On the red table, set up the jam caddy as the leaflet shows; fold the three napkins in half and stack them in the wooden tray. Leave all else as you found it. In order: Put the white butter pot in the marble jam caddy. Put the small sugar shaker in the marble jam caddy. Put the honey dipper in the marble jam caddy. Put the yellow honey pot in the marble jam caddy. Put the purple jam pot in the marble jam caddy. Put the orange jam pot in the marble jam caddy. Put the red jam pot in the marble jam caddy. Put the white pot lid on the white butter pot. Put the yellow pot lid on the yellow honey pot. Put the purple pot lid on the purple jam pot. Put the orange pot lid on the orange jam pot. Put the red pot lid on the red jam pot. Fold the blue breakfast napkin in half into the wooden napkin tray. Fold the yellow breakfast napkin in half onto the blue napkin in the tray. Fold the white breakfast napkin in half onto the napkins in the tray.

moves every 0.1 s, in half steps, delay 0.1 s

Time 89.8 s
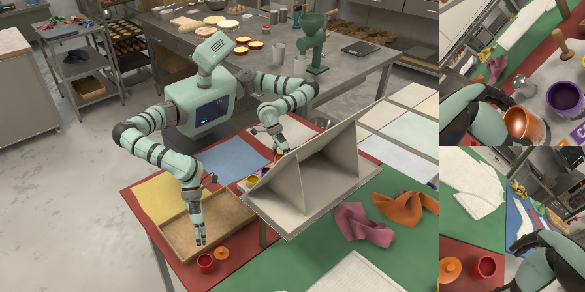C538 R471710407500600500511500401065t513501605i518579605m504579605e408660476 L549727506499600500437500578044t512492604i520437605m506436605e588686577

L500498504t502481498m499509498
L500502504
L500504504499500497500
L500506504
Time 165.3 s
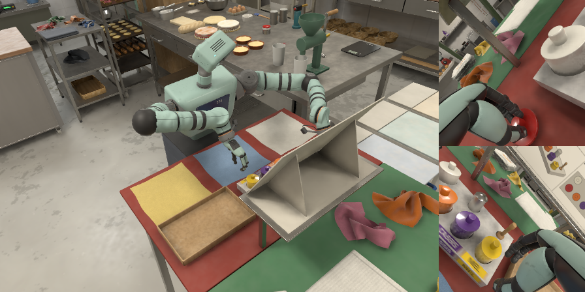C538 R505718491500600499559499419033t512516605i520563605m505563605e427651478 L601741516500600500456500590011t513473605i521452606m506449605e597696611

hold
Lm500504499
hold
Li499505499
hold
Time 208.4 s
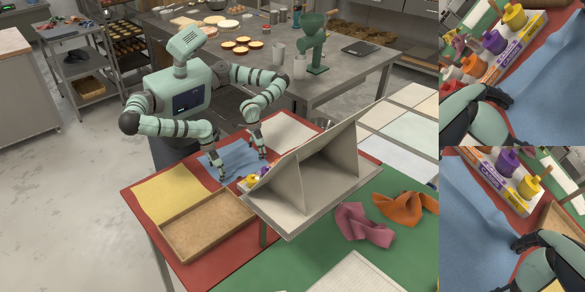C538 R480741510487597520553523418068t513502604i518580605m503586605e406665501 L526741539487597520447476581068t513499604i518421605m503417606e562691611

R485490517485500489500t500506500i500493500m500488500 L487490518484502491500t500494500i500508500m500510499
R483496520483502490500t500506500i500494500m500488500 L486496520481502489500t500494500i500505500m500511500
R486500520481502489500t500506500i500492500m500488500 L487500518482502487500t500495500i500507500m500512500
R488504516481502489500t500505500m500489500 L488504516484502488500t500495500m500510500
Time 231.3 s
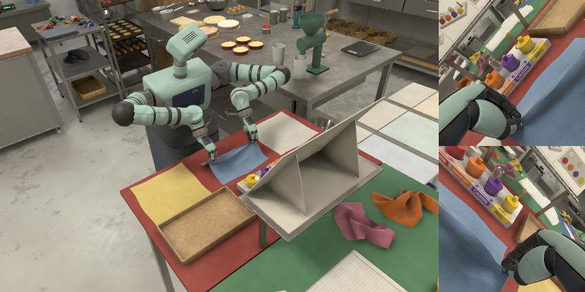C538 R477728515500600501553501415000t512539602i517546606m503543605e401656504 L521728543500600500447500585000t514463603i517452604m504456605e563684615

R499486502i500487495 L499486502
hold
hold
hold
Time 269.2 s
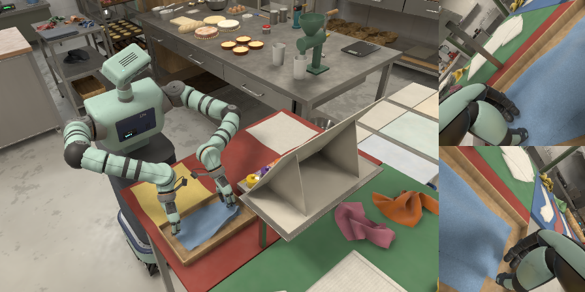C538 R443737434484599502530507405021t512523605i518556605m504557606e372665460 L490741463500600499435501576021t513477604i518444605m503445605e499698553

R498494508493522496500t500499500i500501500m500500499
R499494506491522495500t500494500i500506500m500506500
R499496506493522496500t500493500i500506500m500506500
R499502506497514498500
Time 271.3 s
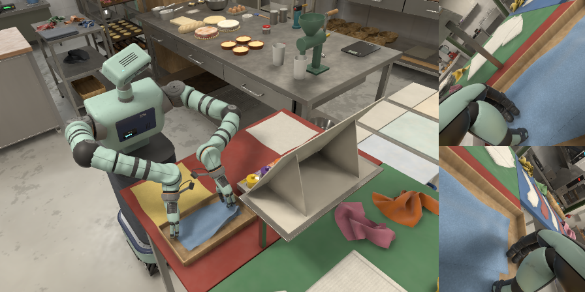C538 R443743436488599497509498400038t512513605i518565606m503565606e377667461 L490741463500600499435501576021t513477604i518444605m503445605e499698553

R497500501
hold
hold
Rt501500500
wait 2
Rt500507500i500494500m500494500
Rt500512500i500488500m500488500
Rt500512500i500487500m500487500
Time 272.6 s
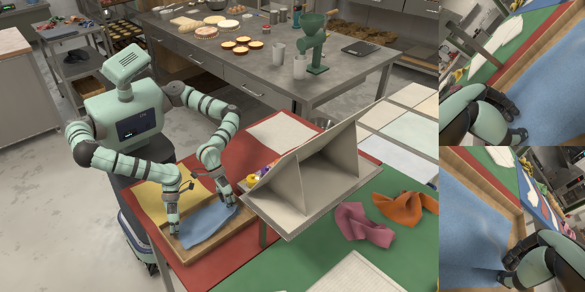C538 R443743435488599497509498400009t513527605i518550606m503549606e377667461 L490741463500600499435501576021t513477604i518444605m503445605e499698553

Rt501510497i499492497m500496498
Rt501513495i499490496m500495497
Rt501509497i499494498m500496499 L497496501
Rt501506498i500496498m500498499
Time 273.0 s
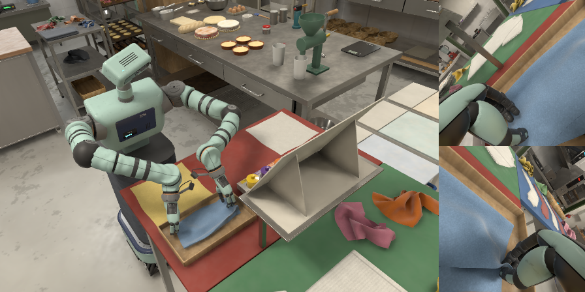C538 R443743435488599497509498400000t513533603i517545604m503546604e377668461 L490741463500600499435501576021t513477604i518444605m503445605e499698553

R497500501i500496499
Rt501504499i500497499m500499500
Rt500503500i500498500
Rt500502500
Rt500501500i500499500
hold
hold
Rt500504499i500497499m500498499
Rt501509497i500495498m500497499
Rt501512496i500493497m500496498
Ri499492497
Rm501496498
R499498502
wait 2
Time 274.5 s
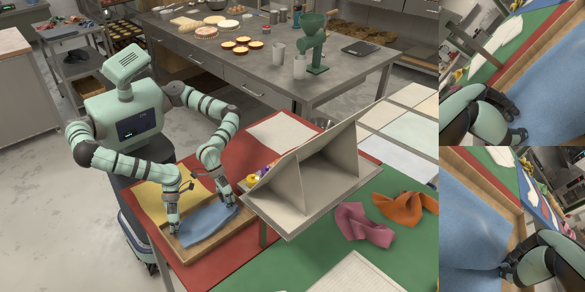C538 R443743435488599497509498400000t513533604i517544605m504545605e377668461 L490741463500600499435501576021t513477604i518444605m503445605e499698553

R496496502
hold
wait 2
R500494500
R500490500
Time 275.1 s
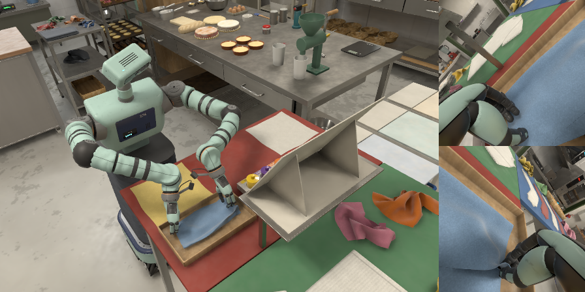C538 R443743435488599497509498400000t513533604i517544605m504545605e377667461 L490741463500600499435501576021t513477604i518444605m503445605e499698553

R498486499
R498482499
R500480500
R500478500
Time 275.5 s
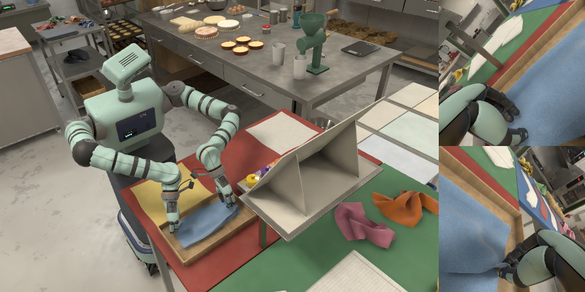C538 R443740435488599497509498400000t513533604i517544605m504545604e377666462 L490741463500600499435501576021t513477604i518444605m503445605e499698553

R500476500501496498500
R500476500501492498500m500496499
R498476499502490497500
R497478501503486495500t501512495
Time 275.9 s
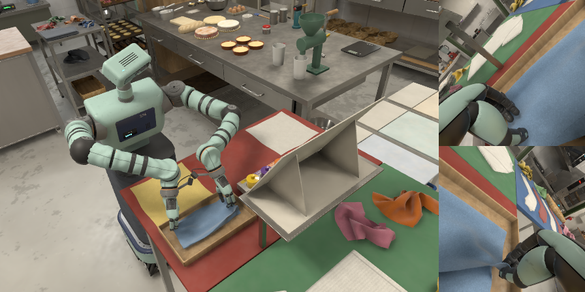C538 R443736435489599497513499401000t513533604i517544605m504544605e374663461 L490741463500600499435501576021t513477604i518444605m503445605e499698553

R497480501501484494500m500496498
R499482502501488494500t501513495i500491497
R499484502502490497500
R499488502502492497500
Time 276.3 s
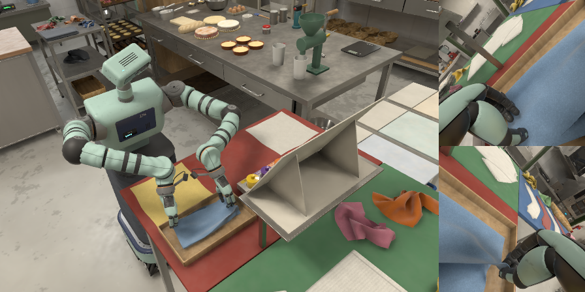C538 R444732435494600498523500403000t513532604i517544605m503544605e369662460 L490741463500600499435501576021t513477604i518444605m503445605e499698553

R499490502501496498500
R499494502501496498500
hold
R497496501
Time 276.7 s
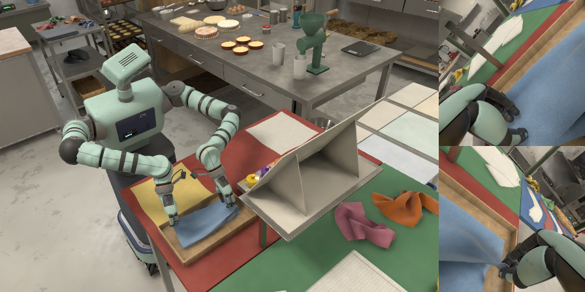C538 R444731435495600499527500404000t513532604i518543605m503543604e368661459 L490741463500600499435501576021t513477604i518444605m503445605e499698553

hold
hold
R498494503
R497492505501498498500
R495488509500494496500
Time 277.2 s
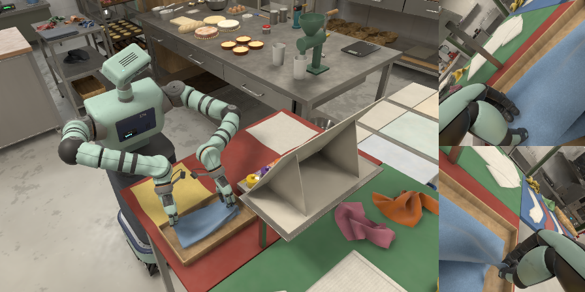C538 R444730435495600499528500404000t513532604i518543605m503543604e367661459 L490741463500600499435501576021t513477604i518444605m503445605e499698553

R492488509500492496500
R493490512502492497500
R492494514503490495500
R490502513502490497500
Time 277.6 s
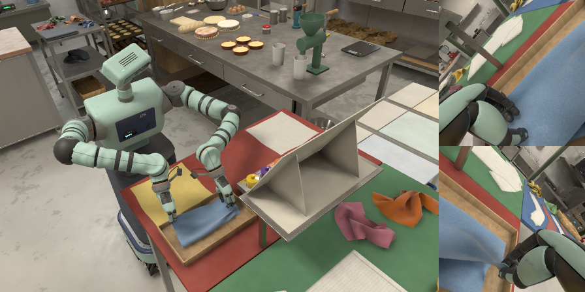C538 R443729437499600500533500406000t513532604i518543605m503543604e363660458 L490741463500600499435501576021t513477604i518444605m503445605e499698553

R491510511501494498500
R492514509500494500500
R493514508500494500500
R494514506500494500500
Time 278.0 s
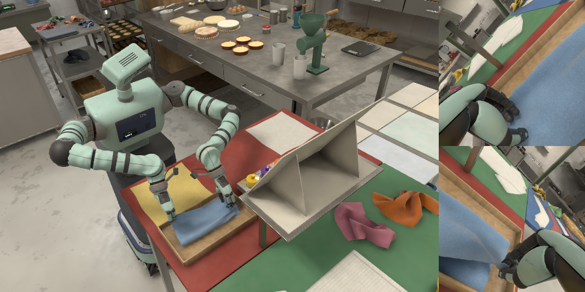C538 R441731439500600500539500408000t513532604i518543605m503543604e361662457 L490741463500600499435501576021t513477604i518444605m503445605e499698553

R495514504
R496514502500496500500
R497514501
R496516500500498500500
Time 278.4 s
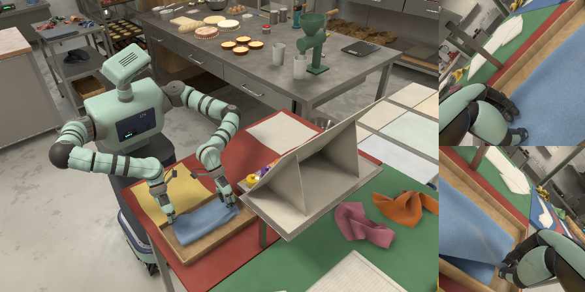C538 R441735439500600500542500409000t513532604i518543605m503543604e361664456 L490741463500600499435501576021t513477604i518444605m503445605e499698553

R497516501500496500500
R497512501
R498510499
R500508500
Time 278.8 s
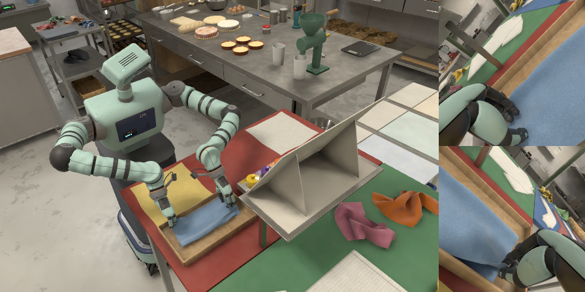C538 R440739439500600500544500410000t513532604i518543605m503543604e361666455 L490741463500600499435501576021t513477604i518444605m503445605e499698553

R499504502
R499502502
hold
R499498502
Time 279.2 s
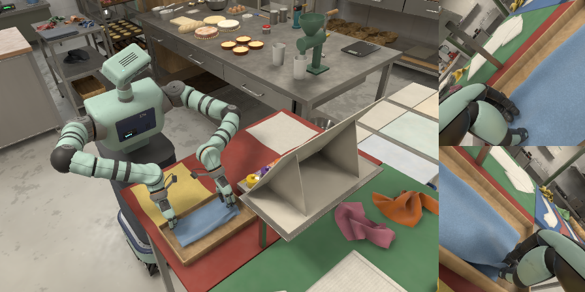C538 R440741439500600500544500410000t513532604i518543605m503543604e361666455 L490741463500600499435501576021t513477604i518444605m503445605e499698553

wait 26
Rt500509497i500496498m500499500
Rt500501499i500503499m500505500
Rt499494500i500509500m500509501
Rt499492500i500510500m500510500
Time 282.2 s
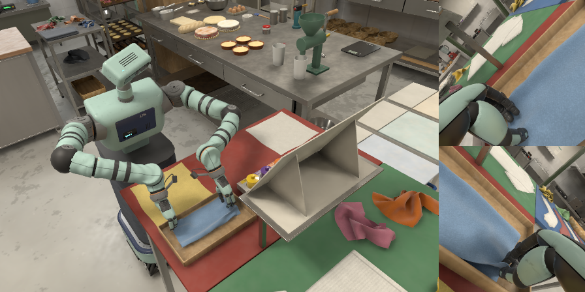C538 R441741439500600500544500410002t513532604i518547605m503548605e361667455 L490741463500600499435501576021t513477604i518444605m503445605e499698553

Rm500506501
Ri500503500
hold
Rt500500501
hold
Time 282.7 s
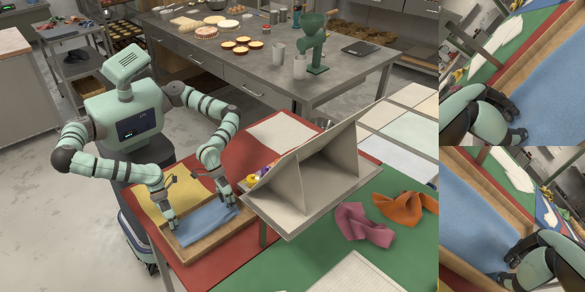C538 R441741439500600500544500410016t512525605i518554605m503554606e361667455 L490741463500600499435501576021t513477604i518444605m503445605e499698553

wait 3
R496496500 L500498504500502500500
R492492498 L500502507500506500500t500501500m501499500
R489488496 L500504507502510501500
R488484493 L501504505502512501500m500499500
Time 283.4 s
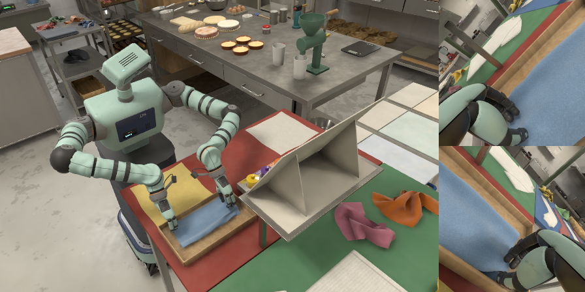C538 R440740438500600500544500410015t512525605i518554605m503554606e360666455 L490742464500600500438500578021t513478604i518444605m503444605e500699554

R491478495 L505502499
R494474499 L508498493
R497474498 L508496491
R499474497 L507496488
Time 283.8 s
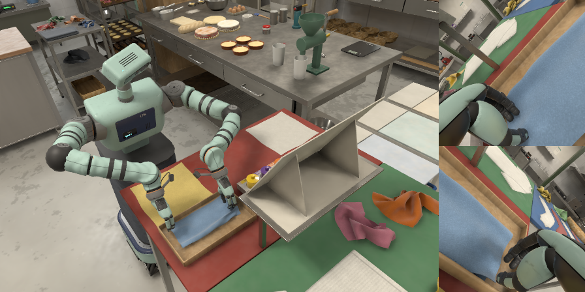C538 R438736437500600500544500410015t512525605i518554605m503554606e357663455 L492742463500600500441500581022t513478604i518444605m503444605e500699554

R506478494500496500500 L509496489
R515484490500492500500 L509496489
R519490488500492500500 L509496489
R519492488498492499500 L509498489
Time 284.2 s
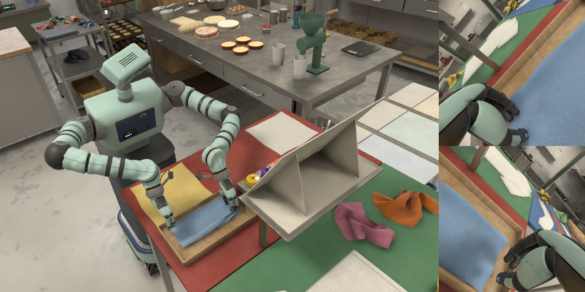C538 R440732435500600500547500412015t512525605i518554605m503554606e358663456 L494742460499600500441499581022t513478604i518444605m503444605e498699551

R519492488498492499500 L509496489
R519492488500492500500 L508496491
R519494488500492500500 L508496491
R520496489498492499500 L509496489
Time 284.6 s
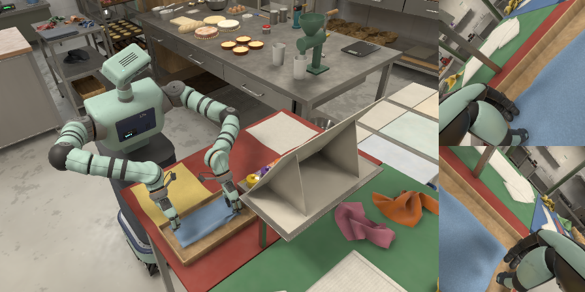C538 R445731431499600500552500415015t512525605i518554605m503554606e361665456 L496743457499600500441499581022t513478604i518444605m503444605e497699549

R519500490498494499500 L509498489
R519504490501494498500 L509498489
R516504493501496498500 L508496491
R515502495498496499500 L508496491
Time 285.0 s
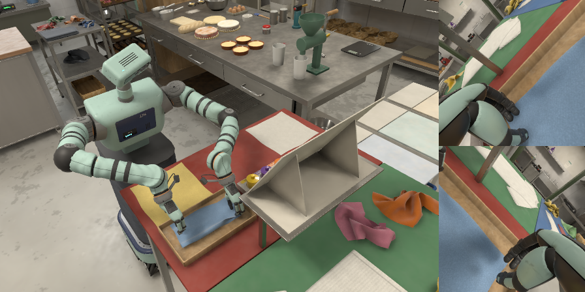C538 R450732429500600501556501417015t512525605i518554605m503554606e365667456 L498743454499600500441499581022t513478604i518444605m503444605e495699547

R511500497 L506496490
R506500497 L504496493
R505500499500498500500 L503496495
L504496498
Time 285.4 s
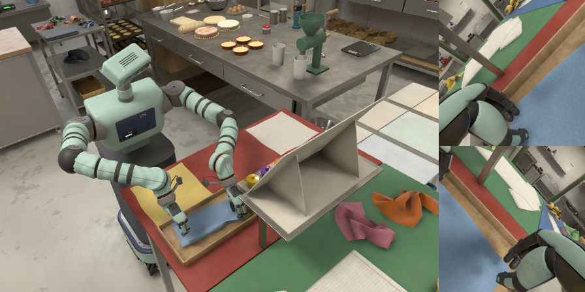C538 R452733428500600500558500418015t512525605i518554605m503554606e367669456 L500743451499600500441499581022t513478604i518444605m503444605e494699545

R499498502 L503496499
R499498502 L500496500
hold
hold
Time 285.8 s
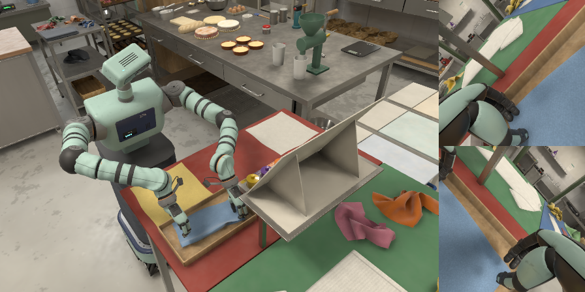C538 R453733427500600500558500419015t512525605i518554605m503554606e367669456 L501743451500600500441500581022t513478604i518444605m503444605e493699545

R499500502 L498486503
R502504501500502500500 L496474507i500499500
R504508500500504500500 L490464513
R504512500500506500500 L483460518t500501500i500498500m500498500
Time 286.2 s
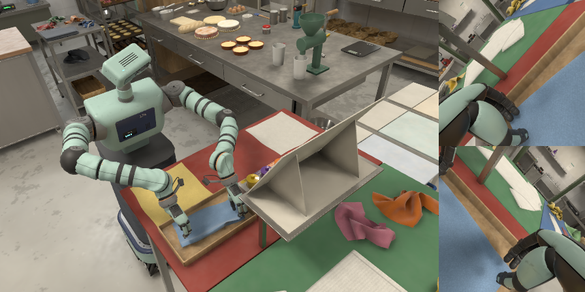C538 R453735427500600500557500418015t512525605i518554605m503554606e368670457 L500738452500600500441500581023t513478604i518443605m503444605e494697546

R504516500498506499500 L473462526
R503520499498504499500 L466466538501502498500t500502500i500498500m500498500
R502518501 L462470542e517482522
R501514503 L459474543t500502500m500499500
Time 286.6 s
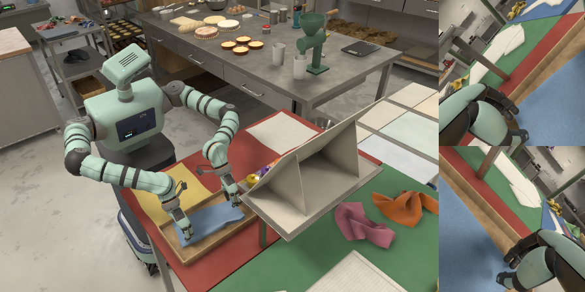C538 R455740427500600500555500416015t512525605i518554605m503554606e370673457 L493731459501600500442501581026t512480604i518441605m503441605e499694551

R499510502 L456480544i500499500
R497508501 L456486544
R497504501 L458492545
R497502501 L457498547
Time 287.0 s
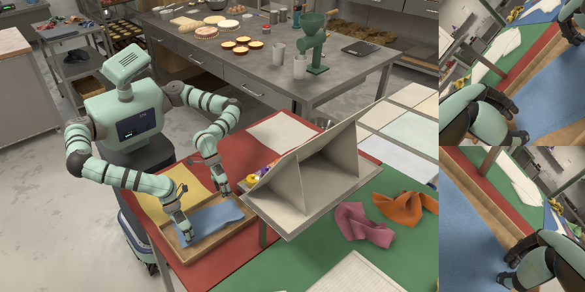C538 R455742427500600500555500416015t512525605i518554605m503554606e371674457 L484728468501600499442501581028t512481604i518440605m503441605e502691556

R498504503 L456500548
R498504503 L457500547
L455502546
L455502546
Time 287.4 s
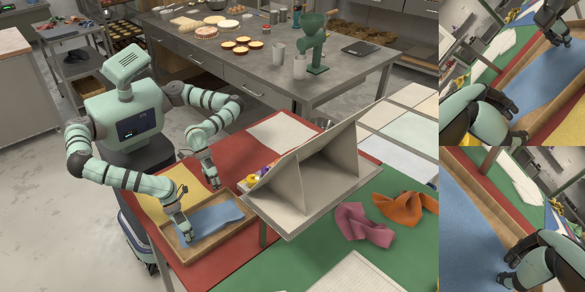C538 R455743427500600500555500416015t512525605i518554605m503554606e371675457 L475729479501600499442501581028t512481604i518440605m503441605e504689559

R498498499 L457502547
R500498496501498498500m500500499 L458504545
R503498495501496498500t501499499 L458508545
R504498493500496500500 L459510546
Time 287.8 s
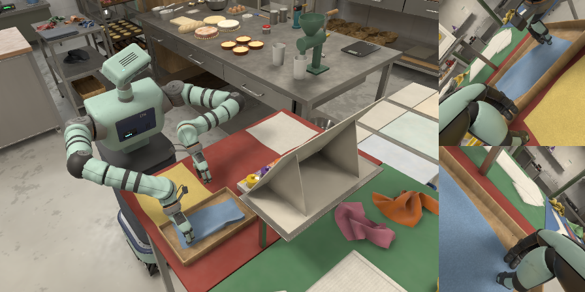C538 R455743426501600500556500417015t512525605i518554605m503553605e371675456 L466730489501600500442501581028t512481604i518440605m503441605e505687561

R504498493500496500500 L459512546
R504496493500494500500 L459514546
R505496491500494500500t500503500i500499500 L464512542
R505496491498494499500t500508499i500496499m500498500 L471508534
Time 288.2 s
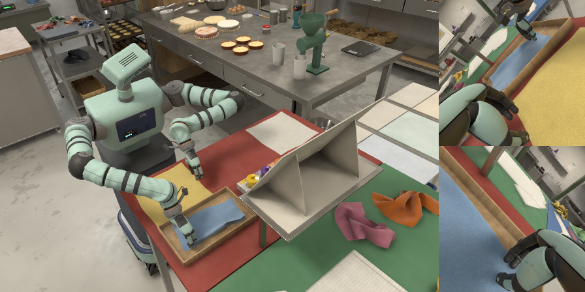C538 R457743424500600500559500419015t513525604i518553605m503554605e372677457 L457734498501600500442501581028t512481604i518440605m503441605e504686561

R502496492498494499500t501512497i500493498m500497499 L475506527
R502498492500496500500m500496499 L481504521
R503498495500496500500t499494502i500504502m500502501 L486502515
R501496498i500506502 L490502510
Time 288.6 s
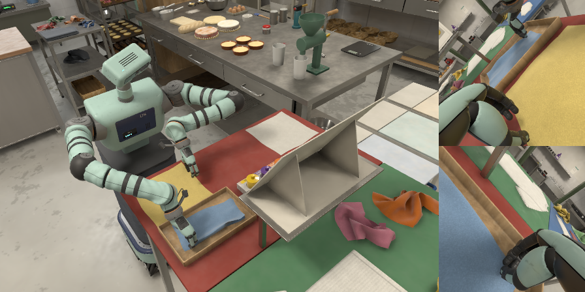C538 R458743422500600500562500422003t514534602i518548604m503551604e373678457 L453735503501600500442500581028t512481604i518440605m503441605e504685560

Rt499491502m500503501
Ri500503500
Ri500501500 L499496502
hold
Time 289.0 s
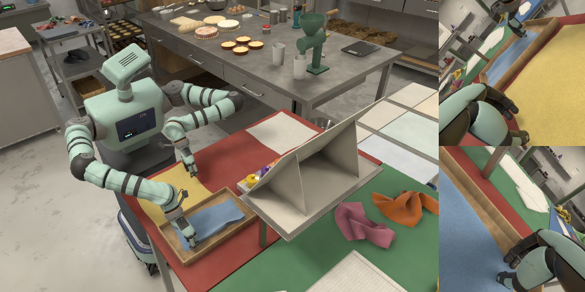C538 R458743421500600500562500422015t513525604i518554605m503554605e373678457 L453736503500600500442500581028t512481604i518440605m503441605e504685559

R499494502
R498486503
R494474506t500499500i500501500
R490462510
R481456517t500497500i500503500m500503500
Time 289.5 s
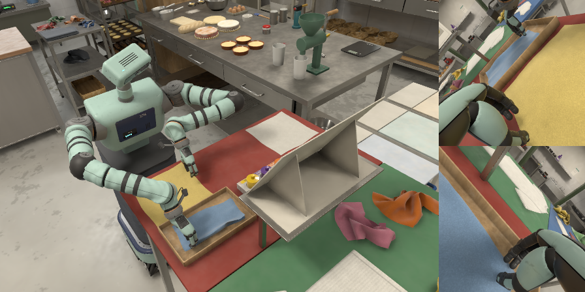C538 R457739422500600500562500422016t513525604i518554605m503554605e371675457 L453736503500600500442500581028t512481604i518440605m503441605e504685559

R470458529500502500500
R460464537500506500500t500497500i500503500m500503500
R455470541500506500500t500496500i500503500m500504500
R453474545502506501500m500503500
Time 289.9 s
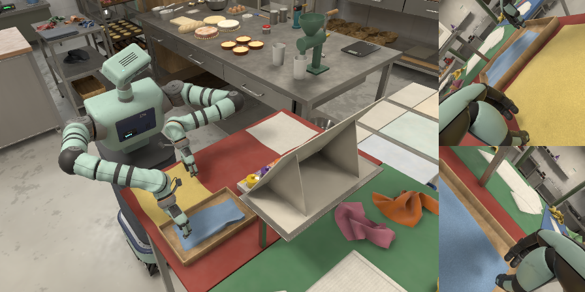C538 R451731428501600499560499420022t513522604i518557605m503557605e362666456 L453736503500600500442500581028t512481604i518440605m503441605e504685559

R452482546i500502500
R451490548
R451496548
R451500548
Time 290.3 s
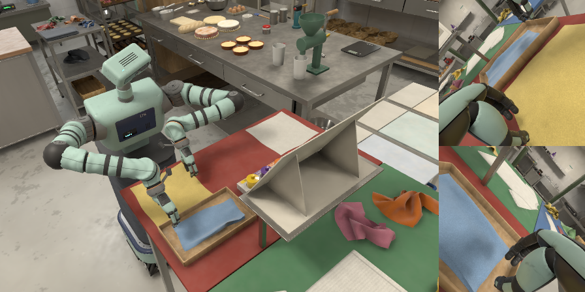C538 R440728438501600499559499419027t512519604i518559605m503559605e353661455 L453736503500600500442500581028t512481604i518440605m503441605e504685559

R449500549
R449500549
R451502548
R453502549
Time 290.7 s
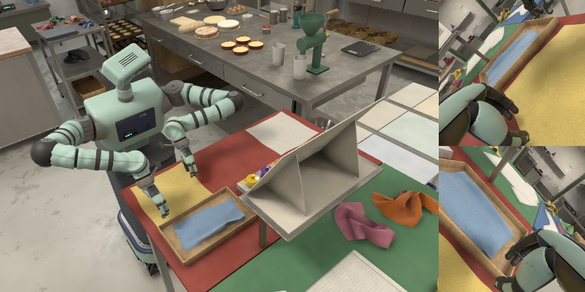C538 R429729449501600500559499419027t512519604i518560605m503559605e345658456 L453736503500600500442500581028t512481604i518440605m503441605e504685559

R455506550
R455512550
R455514550
R457514549
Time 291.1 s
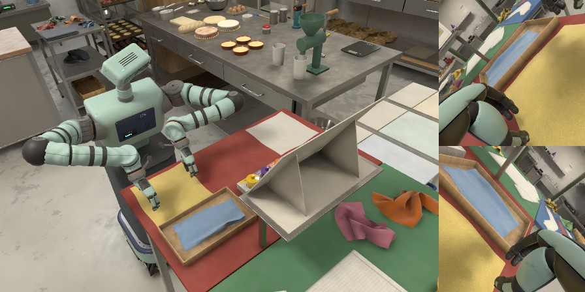C538 R419731460501600500559499419027t512519604i518560605m503559605e340658456 L453736503500600500442500581028t512481604i518440605m503441605e504685559

R462514542
R467512536
R476508530
R482504522
